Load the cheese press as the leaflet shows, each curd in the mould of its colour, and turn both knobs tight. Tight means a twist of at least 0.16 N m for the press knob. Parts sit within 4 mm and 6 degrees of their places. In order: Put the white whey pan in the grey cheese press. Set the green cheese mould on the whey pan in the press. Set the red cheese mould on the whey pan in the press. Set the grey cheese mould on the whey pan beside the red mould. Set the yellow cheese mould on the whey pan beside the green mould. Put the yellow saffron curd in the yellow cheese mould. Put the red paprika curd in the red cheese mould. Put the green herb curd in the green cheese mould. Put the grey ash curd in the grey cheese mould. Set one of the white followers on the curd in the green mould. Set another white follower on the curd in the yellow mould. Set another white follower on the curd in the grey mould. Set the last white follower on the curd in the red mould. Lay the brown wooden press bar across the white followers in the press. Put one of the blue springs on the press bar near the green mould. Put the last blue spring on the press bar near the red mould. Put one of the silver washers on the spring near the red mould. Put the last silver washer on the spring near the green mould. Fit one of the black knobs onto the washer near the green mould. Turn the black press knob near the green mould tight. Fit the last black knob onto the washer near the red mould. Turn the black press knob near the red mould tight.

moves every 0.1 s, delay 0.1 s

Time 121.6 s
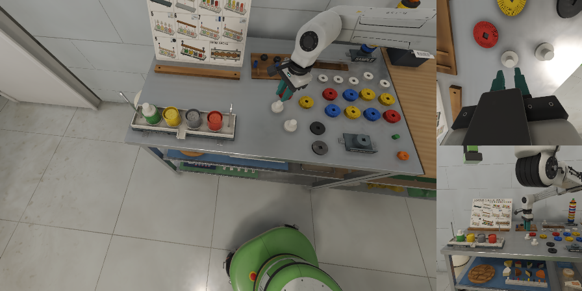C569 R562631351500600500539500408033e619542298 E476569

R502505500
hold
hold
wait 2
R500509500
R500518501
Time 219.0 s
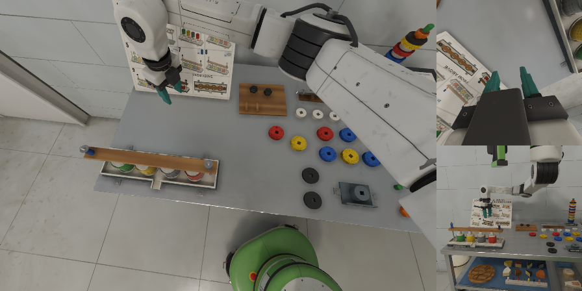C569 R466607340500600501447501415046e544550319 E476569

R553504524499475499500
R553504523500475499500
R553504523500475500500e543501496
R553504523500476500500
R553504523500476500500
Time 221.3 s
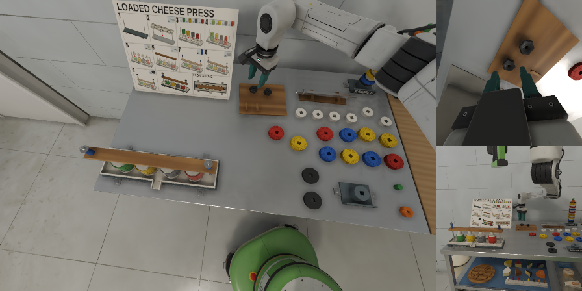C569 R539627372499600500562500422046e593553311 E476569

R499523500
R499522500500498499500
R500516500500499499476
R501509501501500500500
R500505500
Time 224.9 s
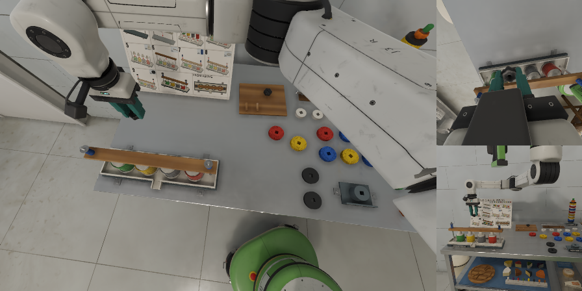C569 R439594313500600500599500490029e522537317 E476569

R454484472500490501500
R454485472500490501500
R455488473501490500500
R458492474501491500500
R469500480500494501500
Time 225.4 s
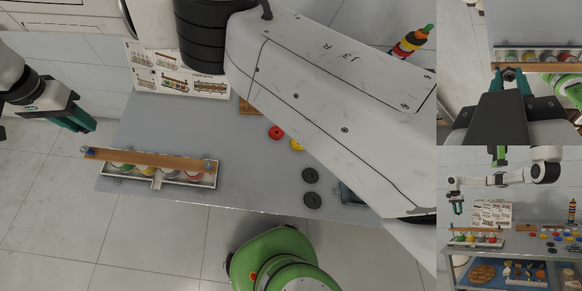C569 R415586298500600500600500508029e497530303 E476569

R480506488
R491507495
hold
hold
hold
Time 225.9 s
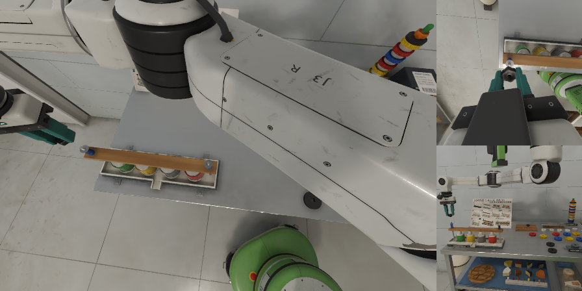C569 R405588292500600500599500513029e488529295 E476569

R501507498
R501516496
R501521497
R500520498
R500516499
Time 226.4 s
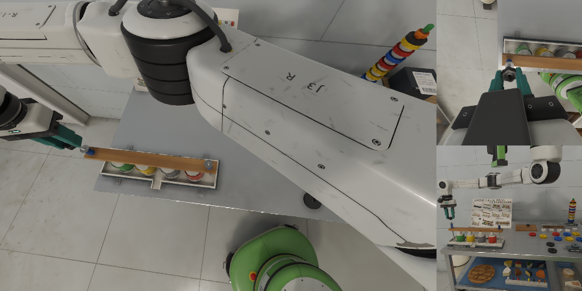C569 R405594291500600500599500513029e488532295 E476569

R500512500
hold
hold
hold
R500502499
R500504499
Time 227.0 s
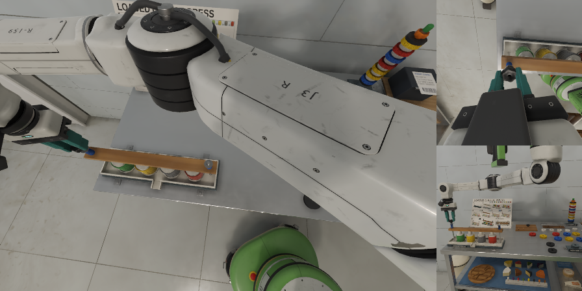C569 R405599291500600500599501513029e488535294 E476569

hold
R500501500500503500500
R500501500500522500500
R500501500500544500500e500505499
R500501500500555500500
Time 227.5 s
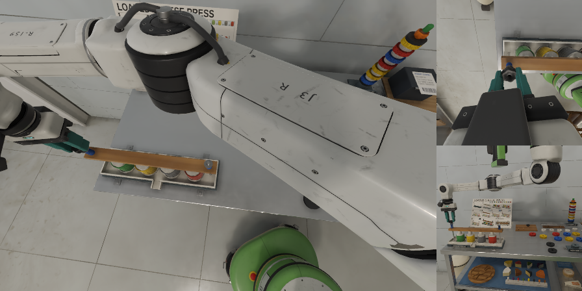C569 R405600291500600500600500501029e488535294 E476569

R500501500500557500500
R500501500500558500500
R500501500500558500500
R500501500500558500500
R500501500500558500500
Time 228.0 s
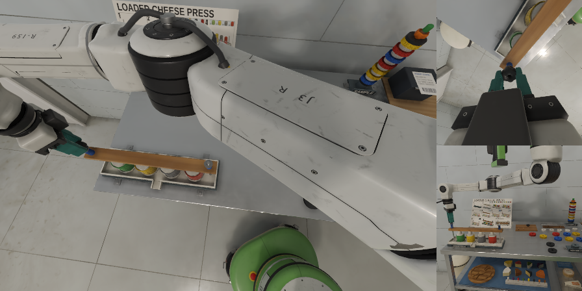C569 R405600291500600500555500416029e488536293 E476569

R500501500500558500500
R500501500500558500500
R500501500500558500500
R500501500500558500500e501506499
R500501500500558500500
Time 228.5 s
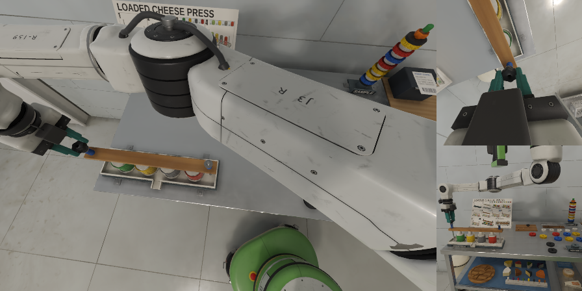C569 R405600291500600500457500410029e488537293 E476569

R500501500500558500500
R500501500500557500500
R500501500500557500500
R500501500500558500500
R500501500500558500500
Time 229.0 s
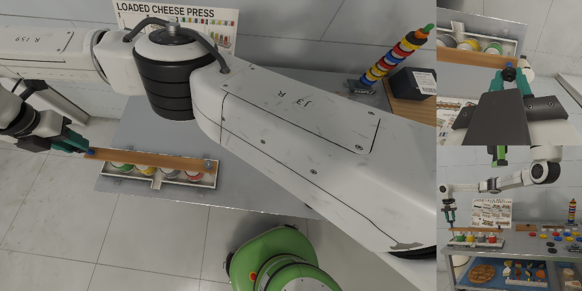C569 R405600291500600500401500489029e488539293 E476569

R500501500500558500500
R500501500500558500500
R500501500500558500500
R500501500500554500500e501508498
R500501500500535500500
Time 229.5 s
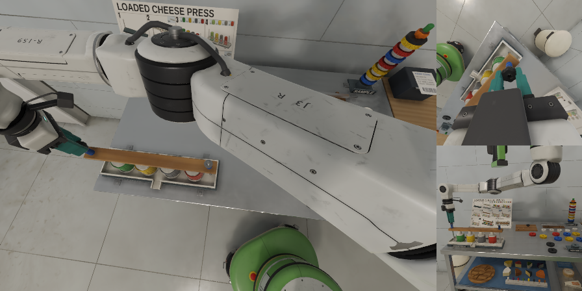C569 R405600291500600500440500580029e488540293 E476569

R500501500500515500500
hold
hold
R500500500
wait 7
R500500500500500500513
hold
hold
hold
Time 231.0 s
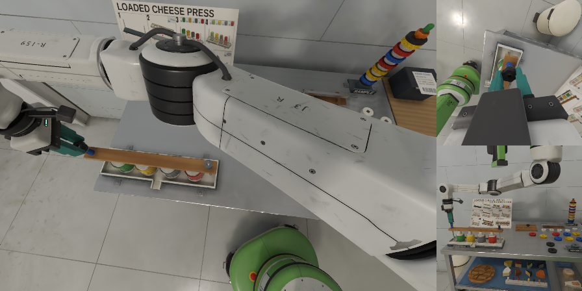C569 R405600291500600500467500594029e488541292 E476569

hold
hold
hold
R500499500500485500500
R501500500500461500500
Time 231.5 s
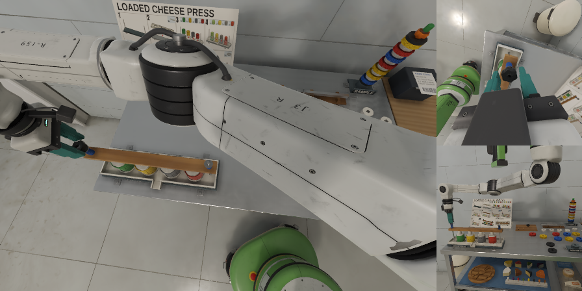C569 R405600291500600500467500595042e488541292 E476569

R501500500500445500500
R500500500500440500500
R500500500500440500500
R500500500500439500500
R500499500500439500500
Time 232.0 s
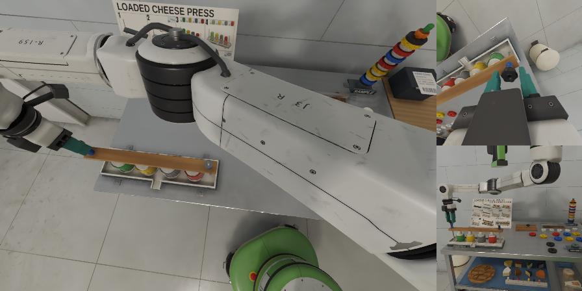C569 R405600291500600500406500534042e488540293 E476569

R500499500500439500500
R500500500500440500500
R500500500500440500500
R500499500500439500500
R501499500499439500500
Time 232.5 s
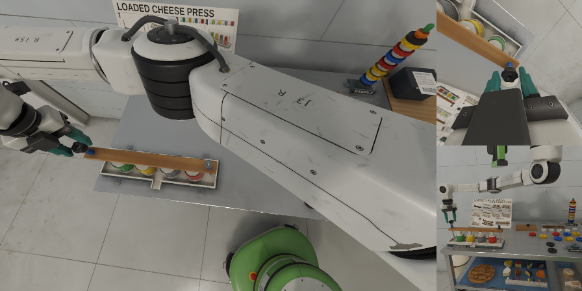C569 R405600291500600500427501432042e488538293 E476569

R501499500499439500500
R500500500500439500500e501502500
R499500499500439500500
R500500499500440500500
R500499500500440500500
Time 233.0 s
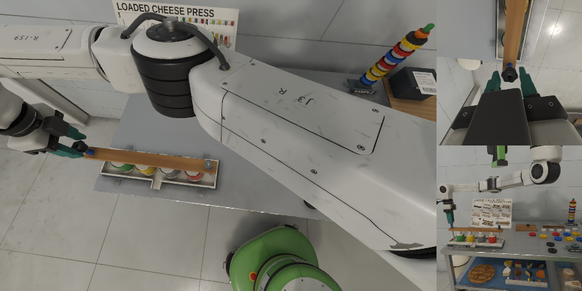C569 R405600291500600500527500404042e488537293 E476569

R500499500500439500500
R500500500500439500500
R501500500500439500500
R501499500500440500500
R500499500500440500500
